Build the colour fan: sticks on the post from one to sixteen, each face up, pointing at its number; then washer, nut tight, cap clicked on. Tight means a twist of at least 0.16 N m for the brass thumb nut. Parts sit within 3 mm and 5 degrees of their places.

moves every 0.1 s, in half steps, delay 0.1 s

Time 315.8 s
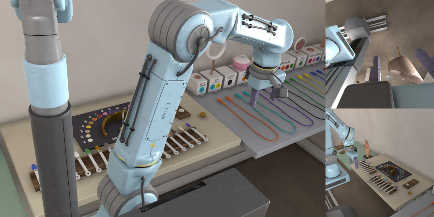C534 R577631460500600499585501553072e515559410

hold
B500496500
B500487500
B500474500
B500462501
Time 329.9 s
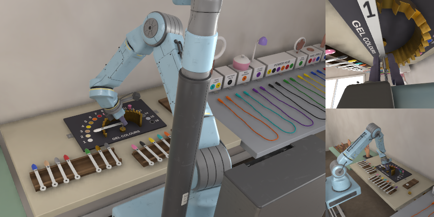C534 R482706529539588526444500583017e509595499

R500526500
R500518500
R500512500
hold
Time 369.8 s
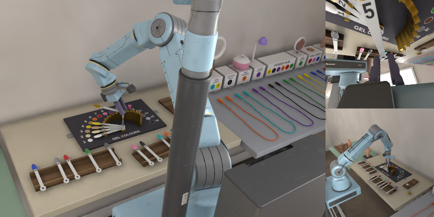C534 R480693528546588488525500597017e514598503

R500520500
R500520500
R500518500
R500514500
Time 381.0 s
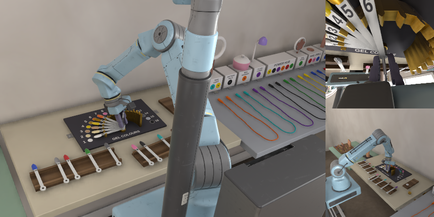C534 R480708528534592483545500589017e516606510

R500502500500500500510
R500502500500500500505
hold
hold
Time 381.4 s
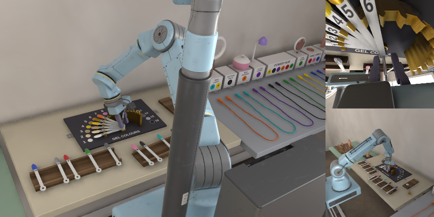C534 R480709528534592483545500589025e516606510

R500498500
R498494500
R498488498
R498480498
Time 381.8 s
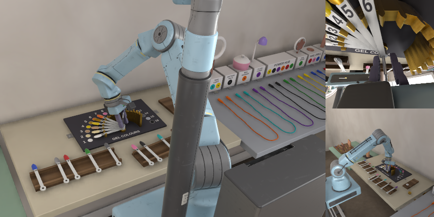C534 R480708528534592483545500589022e516605510

R500462498
R500438500e516464481
R491426484500502500500
R478428458500506500500
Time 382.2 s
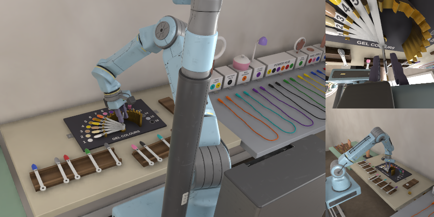C534 R479700527534592483545500589022e518600507

R461450428500512500500
R446474402500520500500
R441496395500526500500e470488477
R440504392500528500500e467496480
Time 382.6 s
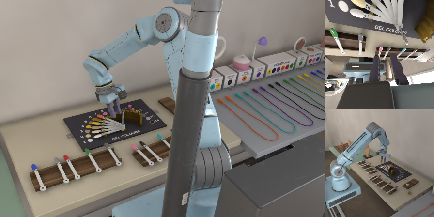C534 R472689513532593480553500585022e515592499

R442512393500528500500
R442522393500528500500
R441534395498528502500
R444542402500526502500
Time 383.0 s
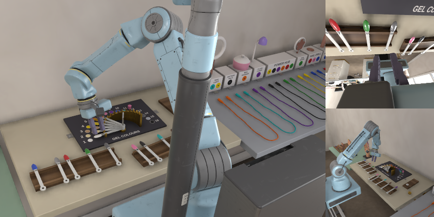C534 R459691490527593474570499572022e507591494

R450546411500524500500
R457544419500522500500e450528493
R469540436500516502500e460526497
R484538453500510502500
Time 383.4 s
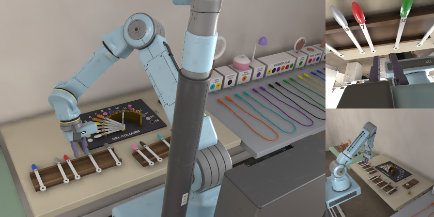C534 R448701470522593470582499558022e495596492

R493532468
R498524483500502500500
R501514494
hold
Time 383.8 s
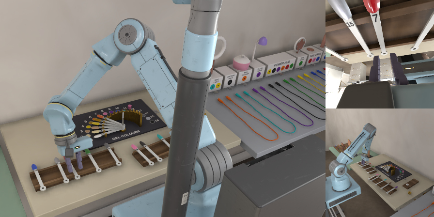C534 R445708462520593469584500554022e489600491

hold
hold
R506502493
R511508486
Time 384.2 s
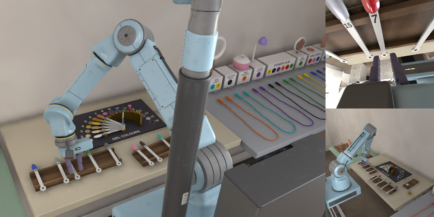C534 R446708462520593469584500554022e489600491

R512512482
R507512485
R504512491
R503510497
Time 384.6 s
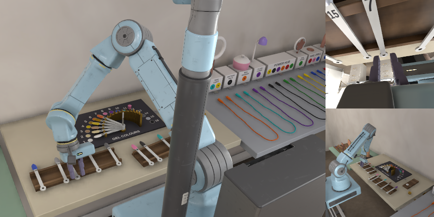C534 R448711458520593469584500554022e488600490

R500506500
hold
hold
R500500500500500500478
hold
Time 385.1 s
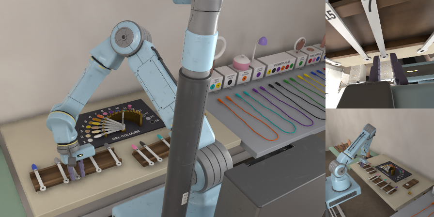C534 R448712458520593469584500554022e487601490

hold
hold
hold
hold
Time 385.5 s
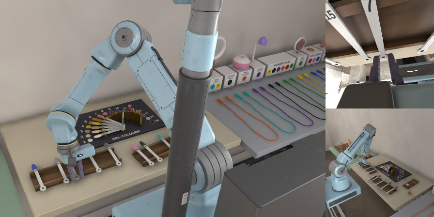C534 R448712458520593469584500554017e487601490

R500490500
R502476502
R507456514500498500500
R514440530498496500500
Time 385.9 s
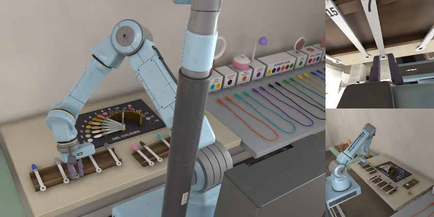C534 R448709458520593469584500554017e488599490

R525428555498492500500
R535426575500486500500e572462510
R543438593500484500500
R547454605500484500500
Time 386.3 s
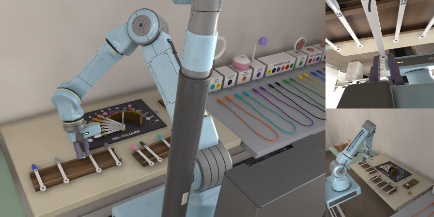C534 R453695470522593470581500559017e501591490

R549474611500484500500
R552490616500484500500
R554500618500484498500
R550502616500484498500e535520534
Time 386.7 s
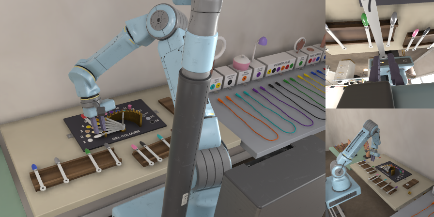C534 R464688494525593472573501568017e513589495

R549502611500484500500
R546502605500486500500
R537502584500490500500
R528504566500492500500
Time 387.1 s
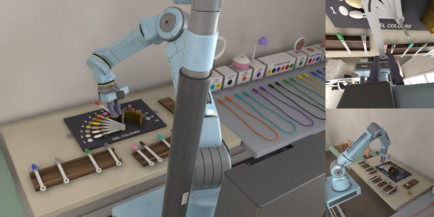C534 R475688518528592475565501576017e520593501

R520508541
R508512520
R502514509
R500514502
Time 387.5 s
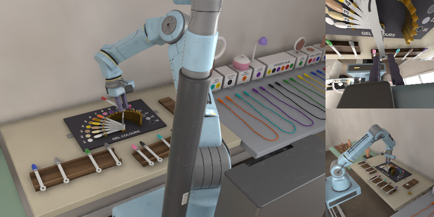C534 R479690528529592476562501578017e521596504

R500510500
R500506500
R500504500
hold
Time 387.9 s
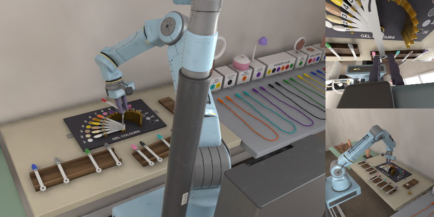C534 R479692528529592476562501578017e521597505

hold
hold
R500502500
R500504500
R500508500
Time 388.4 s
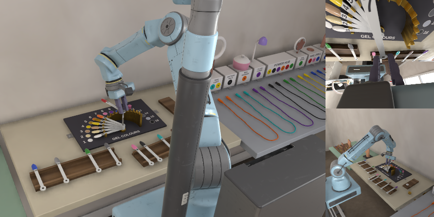C534 R479693528529592476562501578017e521597505

R500512500
R500516500
R500520500
R500520500
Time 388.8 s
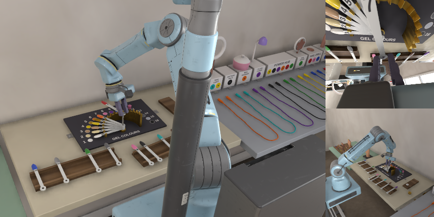C534 R479696528529592476562501578017e520599506

R500518500
R500514500
R500510500e503508507
Re503506505
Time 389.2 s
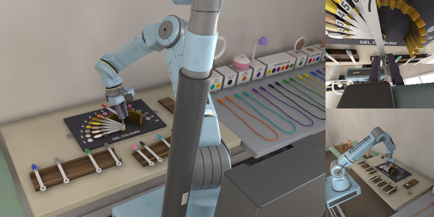C534 R479699528529592476562501578017e520601508

hold
hold
hold
R500506500
R500514500
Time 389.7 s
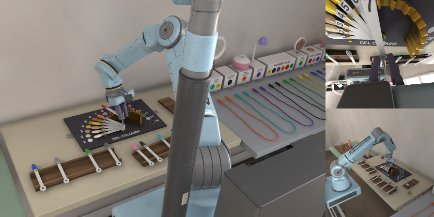C534 R479699528529592476562501578017e520602508

R500522500
R500526500
R500526500
R500522500
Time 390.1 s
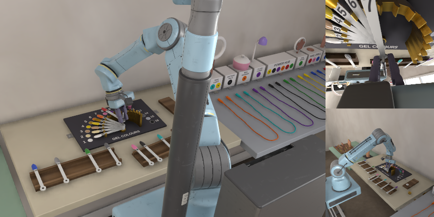C534 R479704528529592476562501578017e519604510

R500518500
R500512500
R500506500
hold
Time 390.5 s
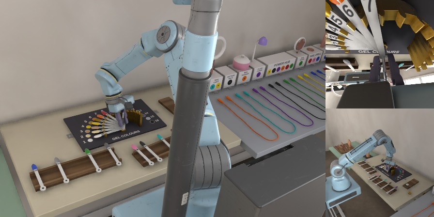C534 R479708528529592476562501578017e519607511

hold
R500500500500500500510
R500500500500500500505
hold
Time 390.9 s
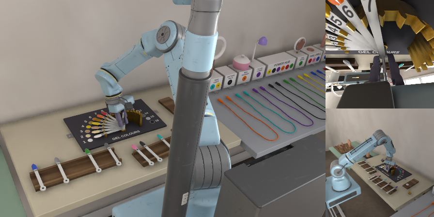C534 R479708528529593476562501578017e519607511

hold
hold
R498496500
R498488500
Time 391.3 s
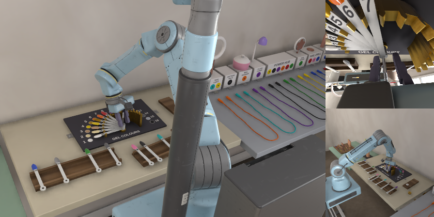C534 R479708528529593476562501578027e519607511

R498478500
R500458498
R500432498e515462479
R511424480500502500500
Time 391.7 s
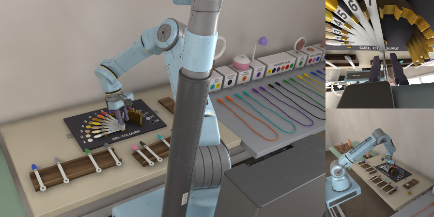C534 R479703528529593476562501578022e519603509

R532440448500506500500
R549468417500510498500
R557500400500514498500
R560526395500516500500e539464474
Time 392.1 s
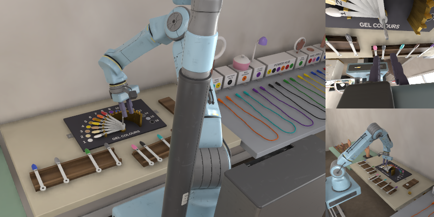C534 R485690517528593475565500576022e526590501

R562542397500516500500e532480487
R555548408500516500500
R547548418500514500500
R539544433500512500500
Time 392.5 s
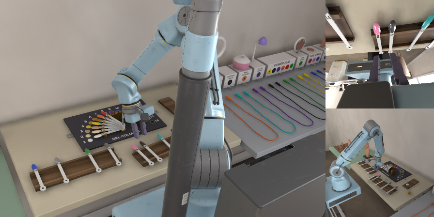C534 R498698495525593472574500567022e532585496

R529540451500508500500
R519534467
R512524482
R506514491
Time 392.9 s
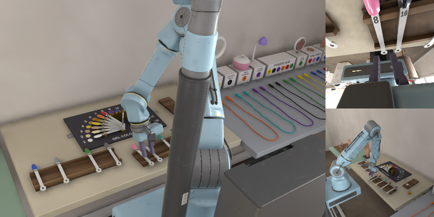C534 R504706484524593471578500563022e530586498

hold
hold
R500500502
hold
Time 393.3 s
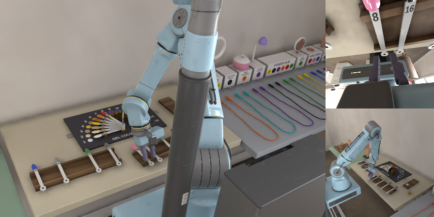C534 R505708483524593471578500563022e529587498

hold
R506504493
R511508486500502500500
R512512484
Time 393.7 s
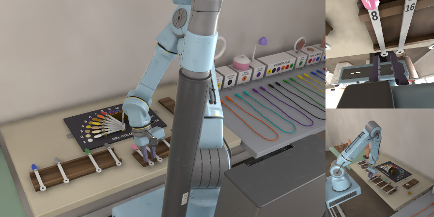C534 R506709482524593471578500562022e529587498

R511514488
R506514493
R503510497
R500506500
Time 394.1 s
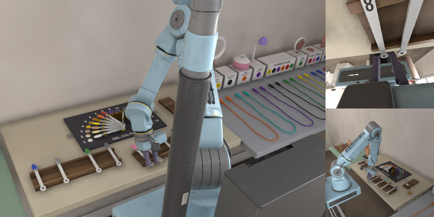C534 R508712480523593471578500562022e528588499

hold
hold
R500500500500500500478
hold
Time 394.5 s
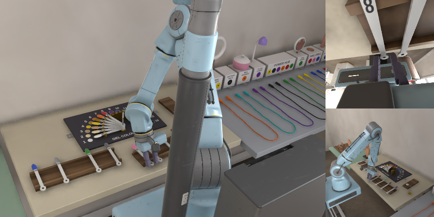C534 R508712480524593471578500562022e527589500

hold
hold
hold
hold
R500490500
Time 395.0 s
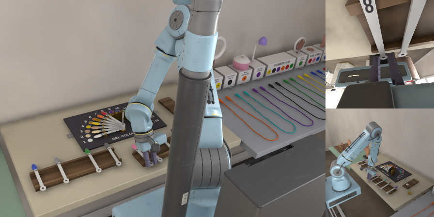C534 R508712480524593471578500562017e527589500

R500478502e521486490
R494460509
R487444524
R474432543
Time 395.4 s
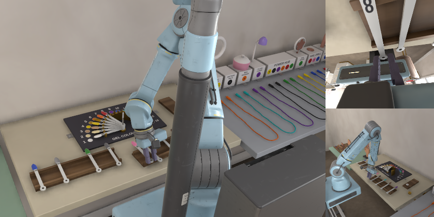C534 R507707481523593471578500562017e531586497

R461428563
R452436579498498500500
R445450590e497510512
R440470597e485530531
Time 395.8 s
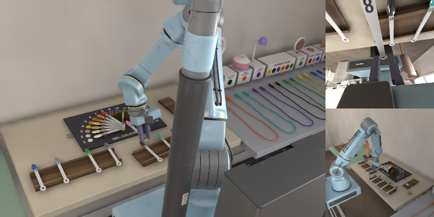C534 R500692493524593471578500562017e535580492

R439488601e472544543
R439498599500498500500
R446502588
R457504572
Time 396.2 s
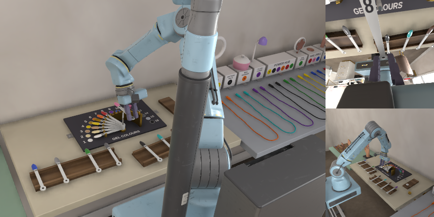C534 R487688515524592470578500563017e530588500

R465506558
R478508536
R490512516
R498514508
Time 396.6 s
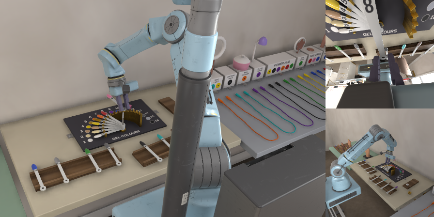C534 R479689527524592470577500563017e523596505

R500516502
R498512500
R500506500
hold
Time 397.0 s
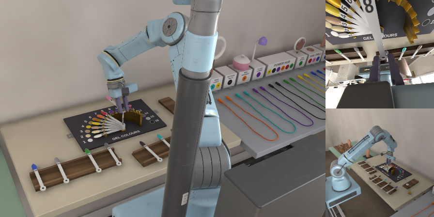C534 R479692528524592471577500563017e522598506

hold
hold
R500502500
R498504500
R498508500
